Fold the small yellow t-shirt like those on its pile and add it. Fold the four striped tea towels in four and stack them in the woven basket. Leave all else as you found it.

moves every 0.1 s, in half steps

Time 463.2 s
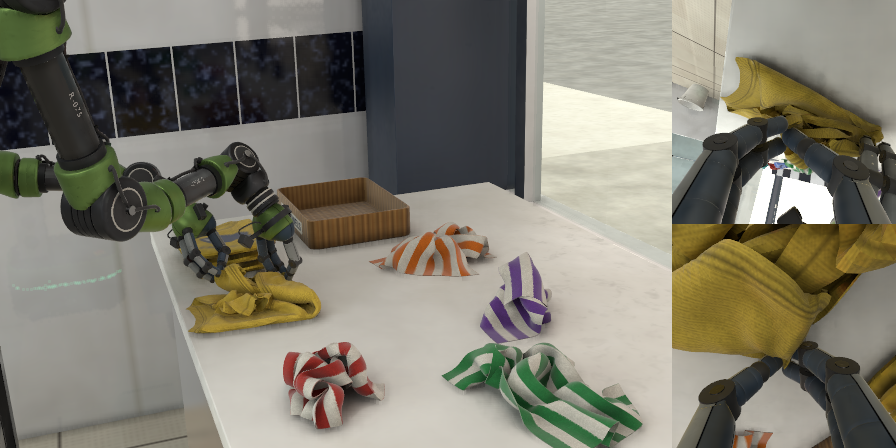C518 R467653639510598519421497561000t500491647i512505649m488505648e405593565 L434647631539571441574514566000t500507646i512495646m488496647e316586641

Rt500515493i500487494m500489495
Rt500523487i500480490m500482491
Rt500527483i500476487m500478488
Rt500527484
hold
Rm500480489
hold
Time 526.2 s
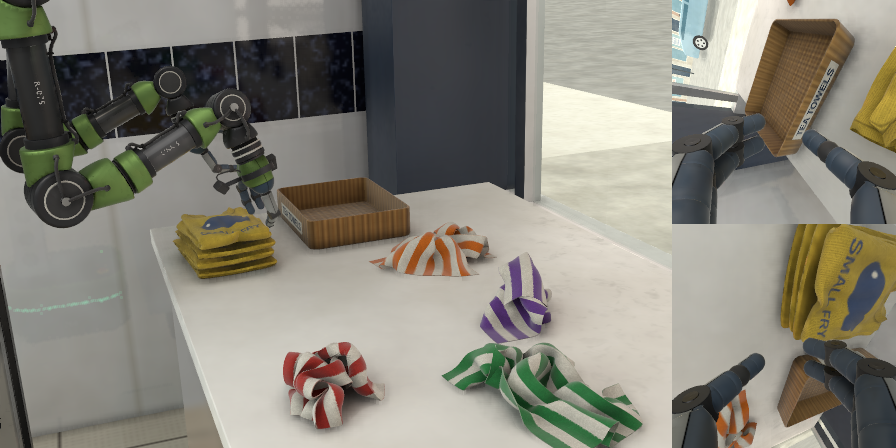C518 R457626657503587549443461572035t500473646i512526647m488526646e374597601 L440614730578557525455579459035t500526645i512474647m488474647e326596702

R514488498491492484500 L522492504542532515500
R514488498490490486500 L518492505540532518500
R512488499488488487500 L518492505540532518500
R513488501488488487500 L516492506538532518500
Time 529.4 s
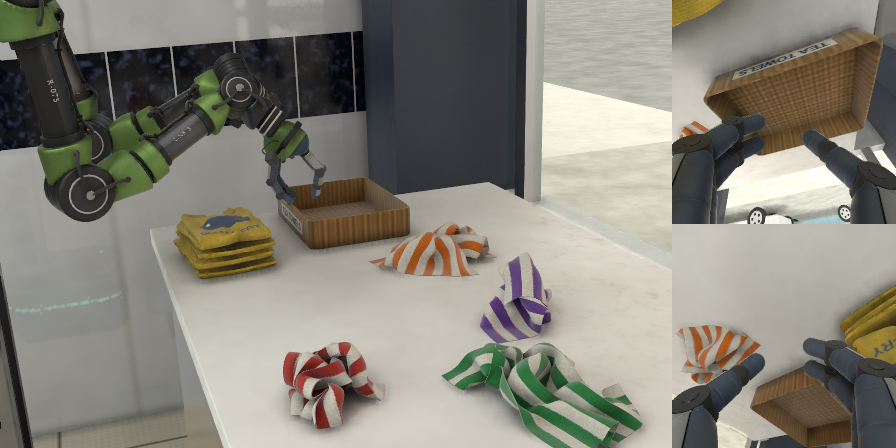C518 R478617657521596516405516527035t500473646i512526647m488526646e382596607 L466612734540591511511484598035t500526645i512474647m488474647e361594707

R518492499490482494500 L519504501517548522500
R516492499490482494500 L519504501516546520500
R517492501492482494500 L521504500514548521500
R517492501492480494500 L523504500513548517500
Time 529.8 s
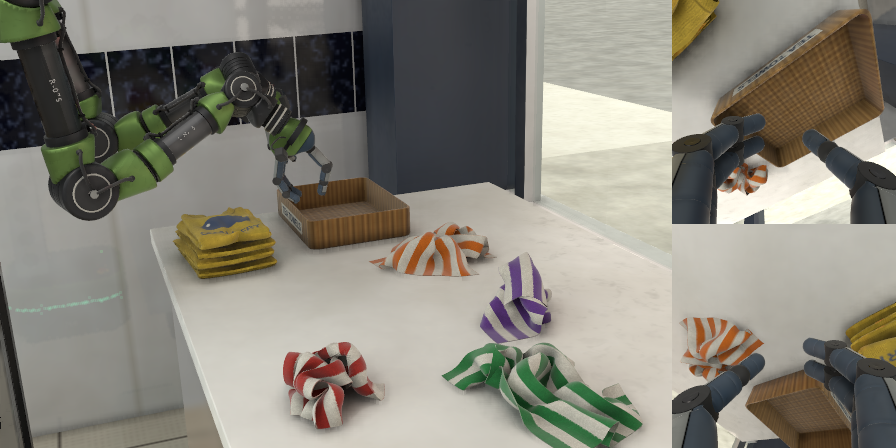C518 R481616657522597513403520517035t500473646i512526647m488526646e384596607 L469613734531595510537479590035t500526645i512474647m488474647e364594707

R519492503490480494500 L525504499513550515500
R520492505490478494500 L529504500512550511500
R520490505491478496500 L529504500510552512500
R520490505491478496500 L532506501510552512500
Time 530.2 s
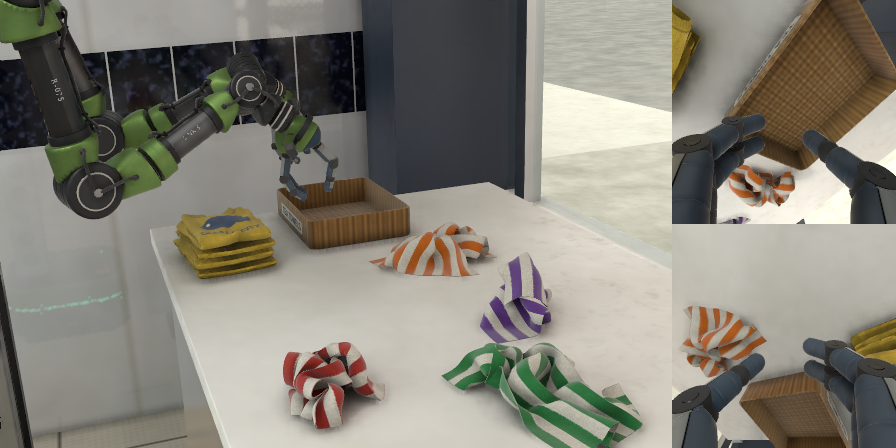C518 R484615657523597511403523505035t500473646i512526647m488526647e386596608 L474614734526596508562477575035t500526645i512474647m488474647e367593708

R520490505491478496500 L531506500510552512500
R520492505490478494500 L531506500510552512500
R518490505491480496500 L529504500509550510500
R514492504493484498500 L521502500508536506500
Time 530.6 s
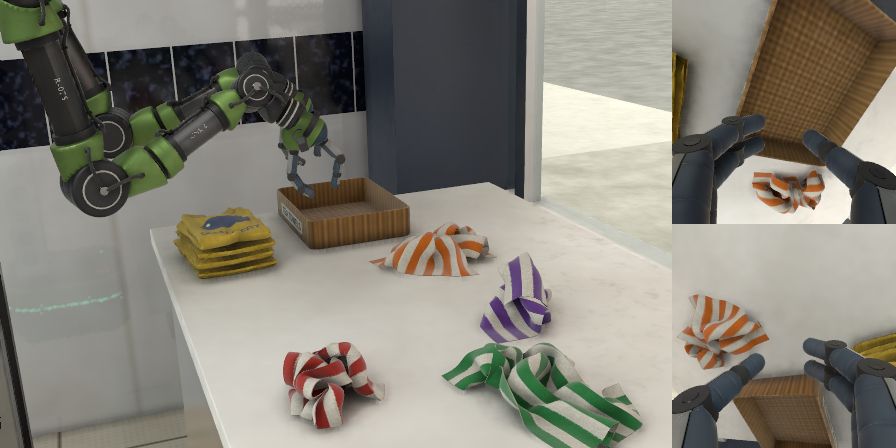C518 R488614658524597509403525492035t500473646i512526647m488526646e388595610 L478615734521598506582479554035t500526645i512474647m488474647e371591710

hold
R502498499499496498500 L502500499502508501500
hold
hold
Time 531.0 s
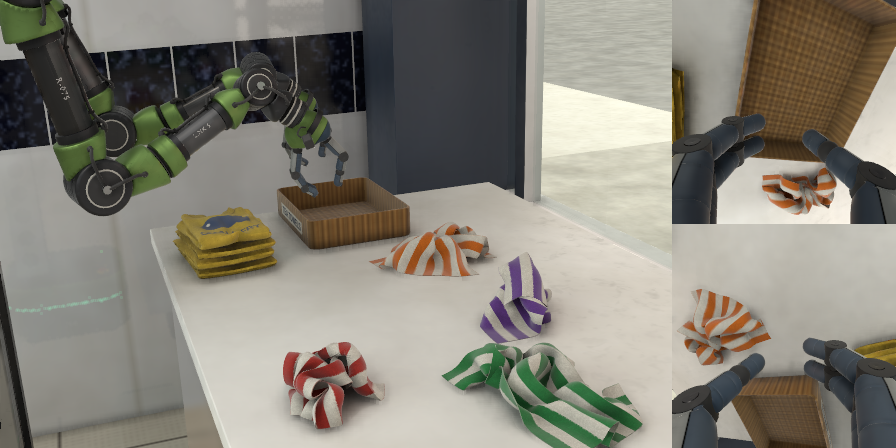C518 R489613658524597508404525488035t500473646i512526647m488526646e389595610 L480615734520598507586479546035t500526645i512474647m488474647e372591710

hold
L498498501
hold
L499498502
L497498503
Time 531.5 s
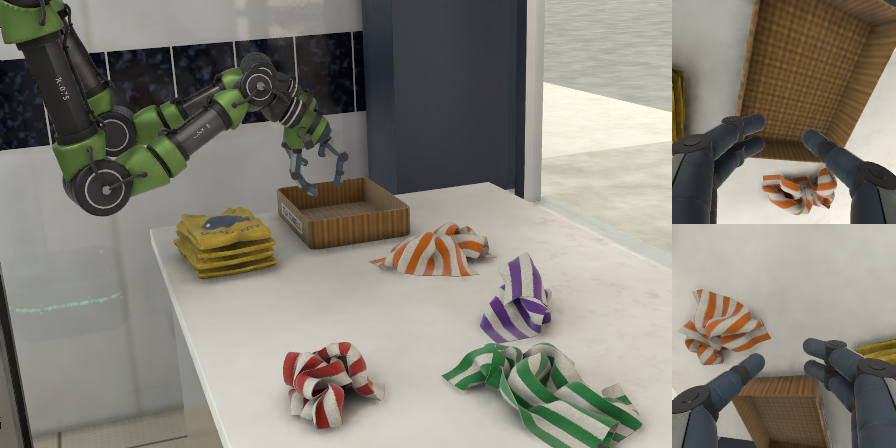C518 R489613658525597508404526488035t500473646i512526647m488526646e389595610 L480615735520598507586480546035t500526645i512474647m488474647e372591710

hold
hold
hold
hold
B500497500
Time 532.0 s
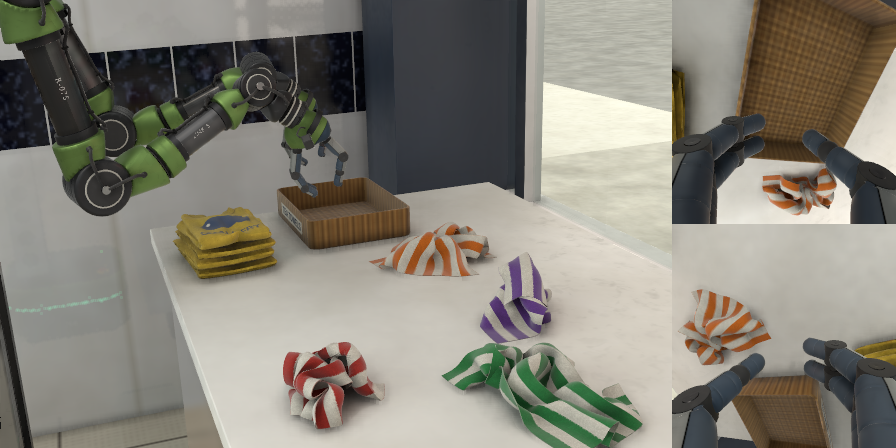C518 R489613658525597508404526488035t500473646i512526647m488526647e389595610 L480615735520598507586479546035t500526645i512474647m488474647e372591710

B500488500
B500476500
B500463500
B500452500
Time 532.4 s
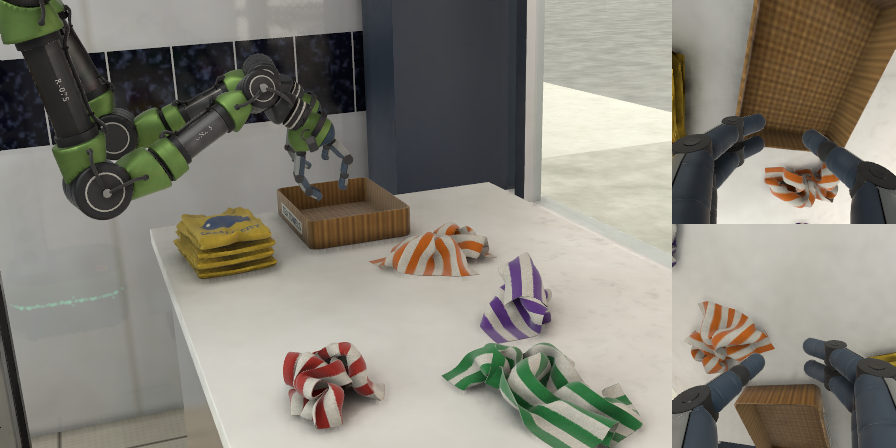C518 R492613648525597508404526488035t500473646i512526647m488526646e392595601 L483616725520598506586480546035t500526645i512474647m488474647e375591702

B500443500
B500438500
B500436500
R497498503 B500437500
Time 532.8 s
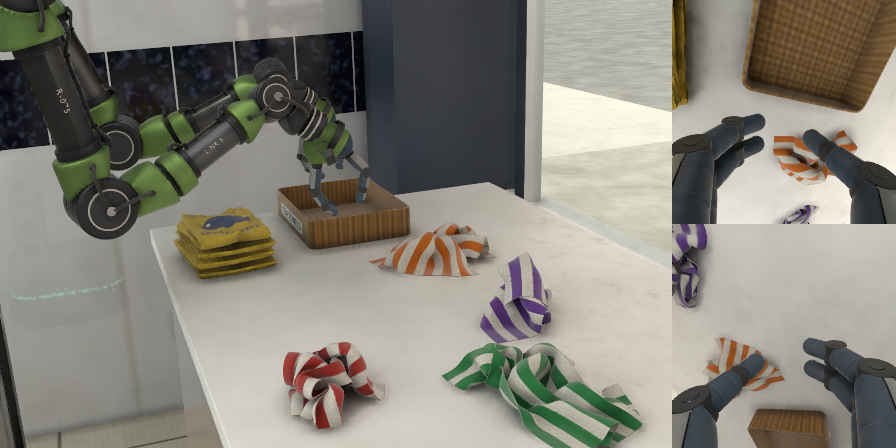C518 R500613622525597508404525488035t500473646i512526647m488526646e399595578 L491615699520598507586479546035t500526645i512474647m488474647e382591678

B500440500
B500447500
B500455500
B500466500
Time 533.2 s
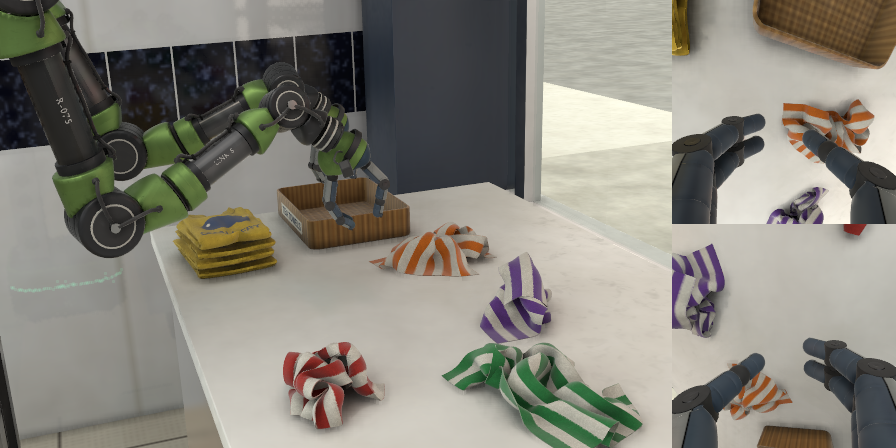C518 R507613602525597509404525488035t500473646i512526647m488526647e406595556 L498615678520598507586479546035t500526645i512474647m488474647e389591657

B500479500
B500492500
hold
hold
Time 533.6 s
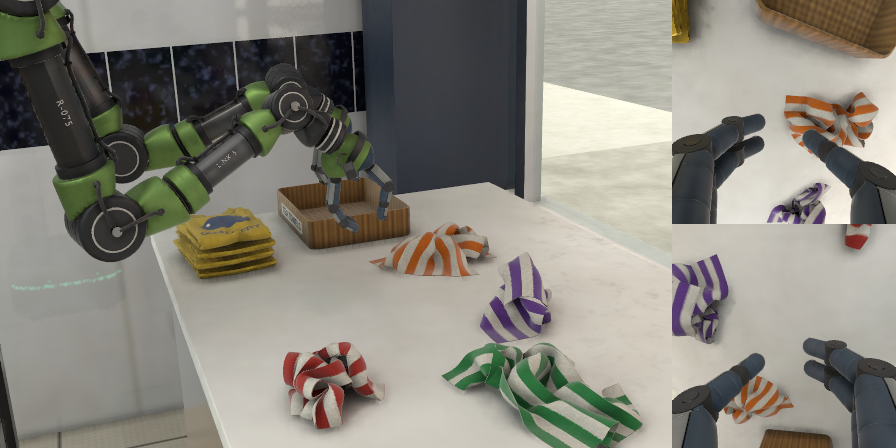C518 R508613599525597508404526488035t500473646i512526647m488526646e408595551 L499615676520598507586479546035t500526645i512474647m488474647e391591651

L498498501
hold
hold
hold
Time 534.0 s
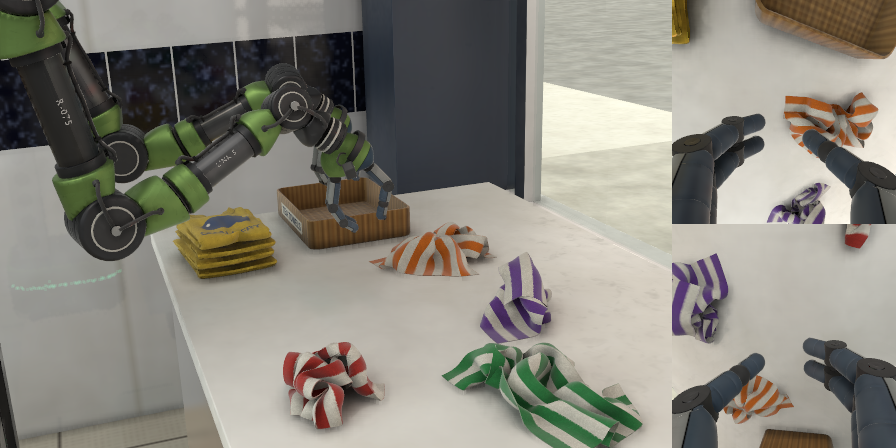C518 R508613599525597508404526488035t500473646i512526647m488526646e408595551 L499615676520598507586479546035t500526645i512474647m488474647e391591652

hold
hold
L501504502i500501500m500501500
L516526504499502504500t500498500i500502500m500502500
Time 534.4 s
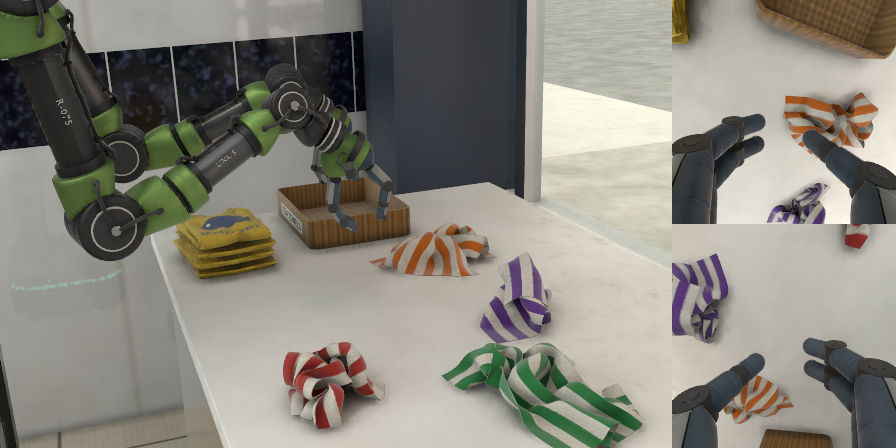C518 R508613599525597508404526488035t500473646i512526647m488526646e408595551 L499616676520598507586480546034t500526645i512475647m488475647e391591651

L533554505498506509500t500494499i500505499m500505499
L548574507497508511500t500498500i500502500m500502500
L554586508497510511500t500494499i500506499m500505499
L555588509496510514500t500502500i500499500m500499500
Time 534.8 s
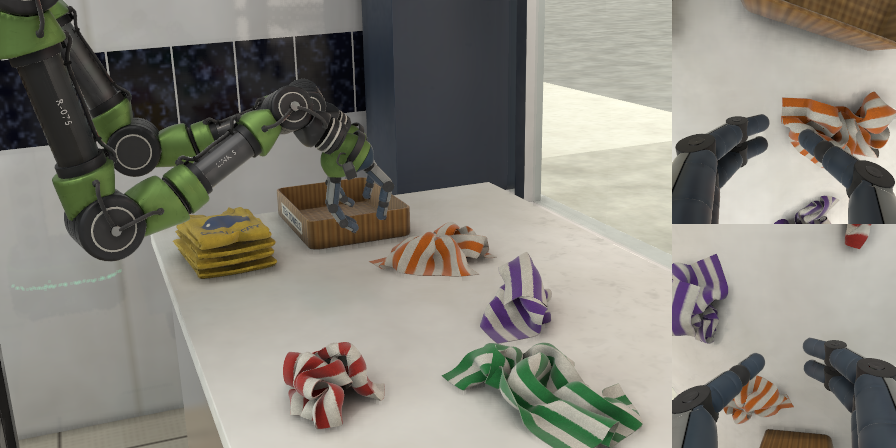C518 R508613599525597508404526488035t500473646i512526647m488526647e408595551 L506627677514599505589486543025t500521645i512479646m488479646e397588653

L553590510496510514500i500499500
L548592509496508514500t500503501
L541596507495508512500
L535600507497508513500
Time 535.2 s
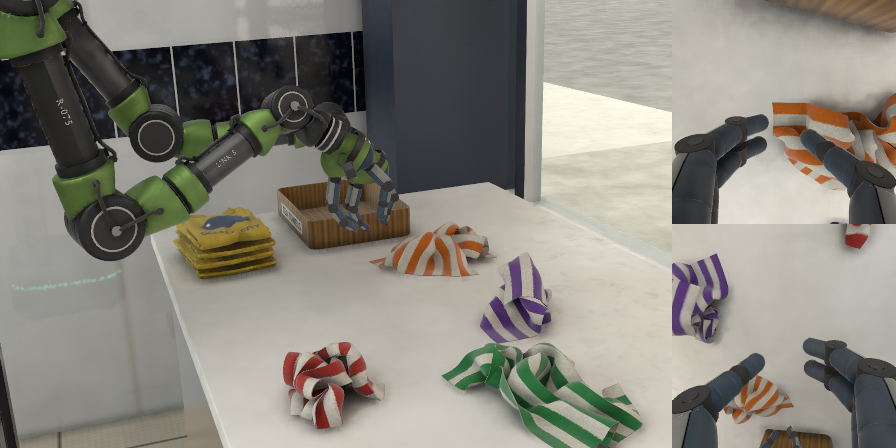C518 R508613599525597508404526488035t500473646i512526647m488526646e408595551 L514642679506600502592494538030t500524645i512477646m488477646e408582655

L531596506497508511500
L520570505498504509500
hold
hold
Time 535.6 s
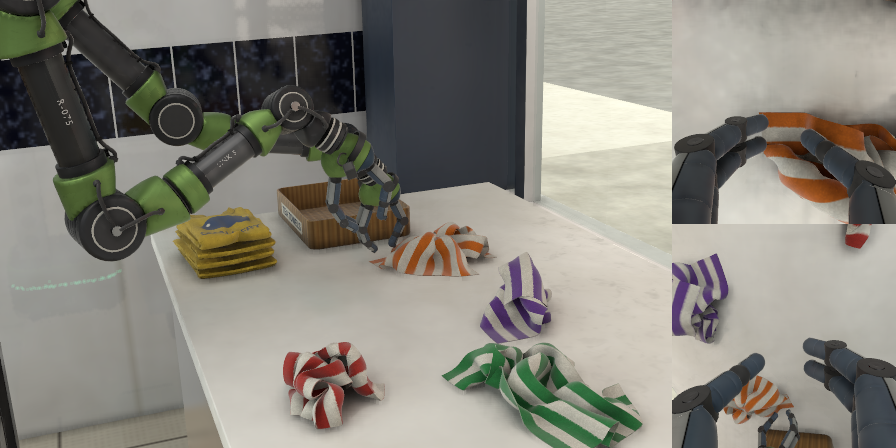C518 R508613599525597508404525488035t500473646i512526647m488526647e408595551 L517653679501600501593499536030t500524646i512477646m488477646e418575657

hold
hold
hold
hold
hold
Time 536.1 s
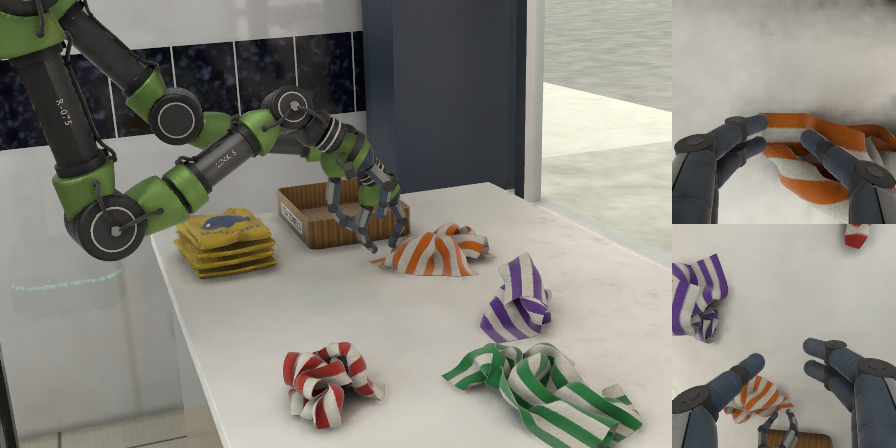C518 R508613599525597508404526488035t500473646i512526647m488526646e408595551 L517653679501600501593499536030t500524646i512477646m488477646e418575657

L499498498
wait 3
L498498499
L498502499
L498506499
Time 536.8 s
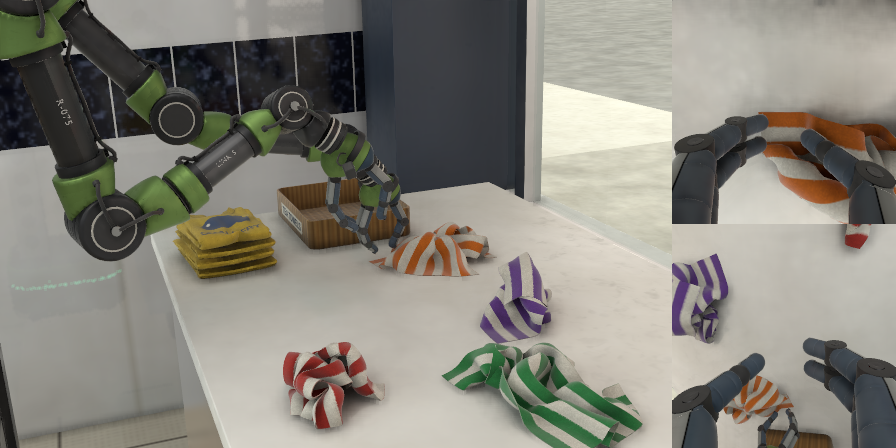C518 R508613599525597508404526488035t500473646i512526647m488526647e408595551 L518653679501600501593499536030t500524646i512477646m488477646e418575657

L500510500
L500512500
L500512500
L500512500
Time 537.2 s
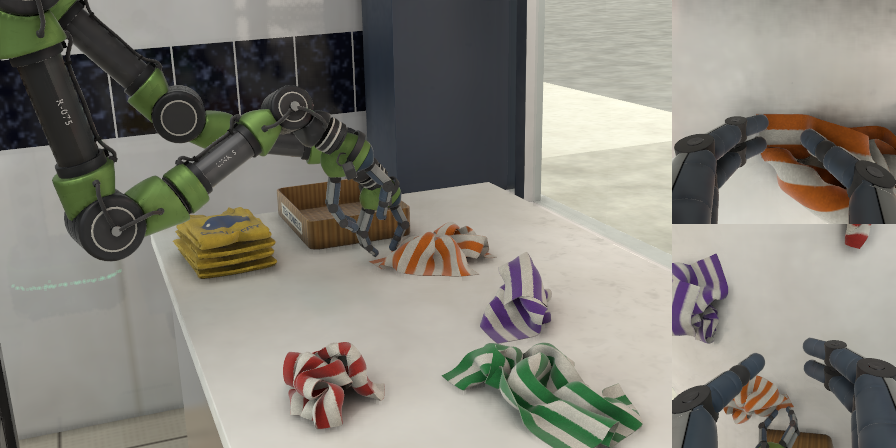C518 R508613599525597508404526488035t500473646i512526647m488526647e408595551 L518655679501600501593499536030t500524646i512477646m488477646e419574657

L500512500
L500512500498502501500
L498512499
L499512498
